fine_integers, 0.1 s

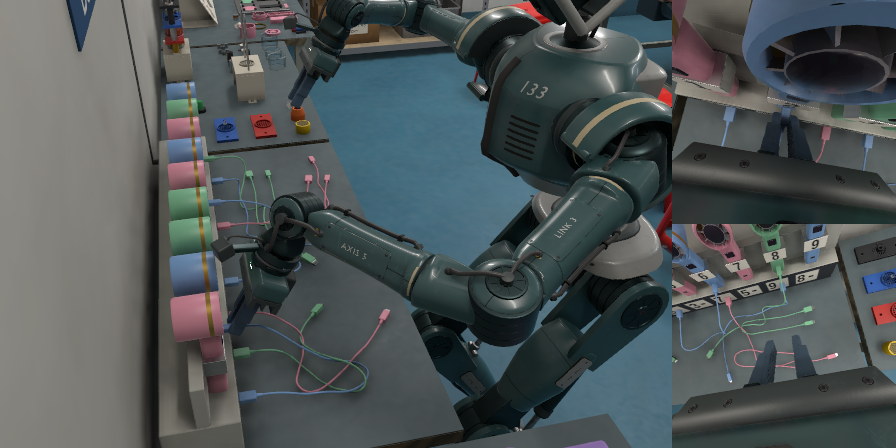R 436 -349 220, 52 0 -86, 0 -100 0, 23. L 622 181 102, 49 0 -87, 0 -100 0, 11. Base. Camera 626 926 791, -17 -80 -57, -98 22 -1
43589,-34882,22024,-30256,-28,-8414,2335,62189,18074,10157,-30388,14,-7940,1133,0,0,0

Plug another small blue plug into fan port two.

43562,-34885,22032,-30253,-29,-8422,2335,62019,17972,10183,-30409,29,-7930,2333,7,-1,-2
